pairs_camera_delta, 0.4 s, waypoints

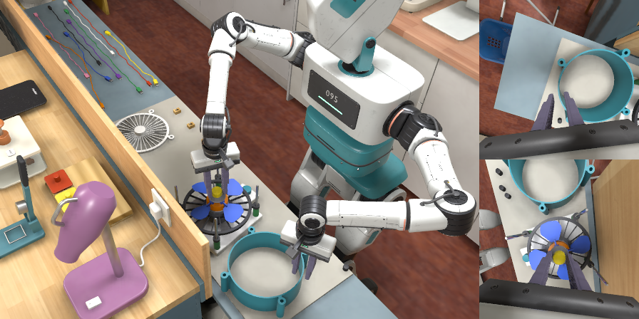R -67 92 1464, 0 69 72, -95 23 -22, 36. L 166 298 1312, -1 69 72, -89 -33 30, 26. Base. Camera 1272, 1 -69 -72

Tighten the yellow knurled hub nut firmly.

R: position x=+0 y=+1 z=+1 rotation rx=+0.0 ry=-4.5 rz=-4.1 grip=+6 | L: position x=-1 y=+1 z=+1 grip=+1 | base forward=+0 left=+0 turn_left=+0.0
